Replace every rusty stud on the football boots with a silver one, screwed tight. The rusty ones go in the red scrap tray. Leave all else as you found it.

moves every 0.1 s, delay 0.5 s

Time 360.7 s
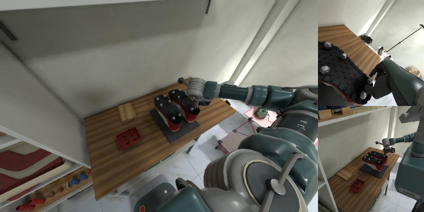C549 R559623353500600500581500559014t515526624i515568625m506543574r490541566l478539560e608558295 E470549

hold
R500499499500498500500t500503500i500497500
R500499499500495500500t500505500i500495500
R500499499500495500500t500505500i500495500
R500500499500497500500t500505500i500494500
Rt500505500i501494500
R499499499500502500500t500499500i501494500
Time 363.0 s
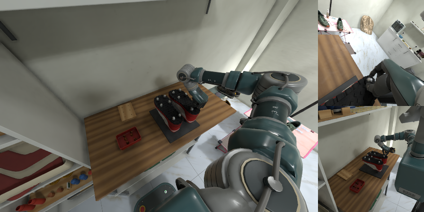C549 R559623353500600500578500437003t513534624i517559626m506544566r490541558l479539553e594558313 E470549

R501499499501557500500
R501499499500557500500
R501499499501558500500
R501499498501558500500
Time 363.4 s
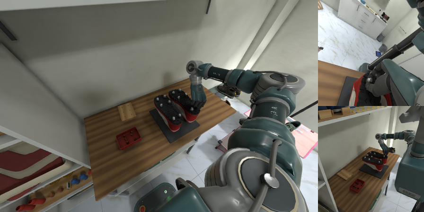C549 R559623353500600499510499401003t515534624i517559626m506544563r490542556l478541552e594559312 E470549

R501499498501557500500
R500500498501553501500t505516495
R500499498501535501500
R500499498501515500500
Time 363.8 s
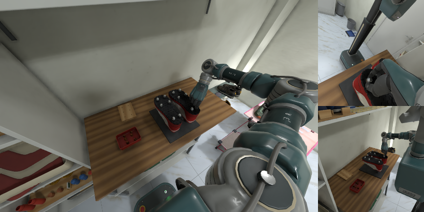C549 R559623353501600499437500423004t515534624i517559626m506545562r490543556l478542551e602558303 E470549

R499499498501503500500
Rt506516494
hold
Rt503509497i500492497
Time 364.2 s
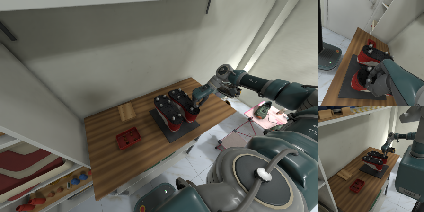C549 R559623353500600499401500489004t514533624i517559626m506545562r490543555l478542551e612556287 E470549

R500499498500499500500t499500500i500499500
R500499498500497500500t500499500i500501500
R500499498500494500500t500499500i500501500
R500500498501482500500t501498500i500502500
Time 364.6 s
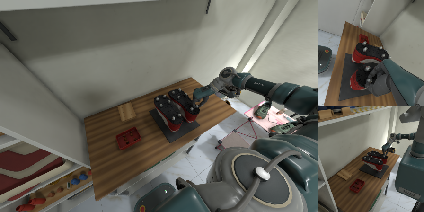C549 R559623353500600500400500503004t515533624i517559626m506545562r490543555l478542551e613555284 E470549

R500500499501462500500t500498500i500502500
R499499500500447500500t501495500i500507499m500499504r500499504l500499503
R498499500500442500500i499506499
R498499499500441499500i499504500m500498508r500498506l501498506
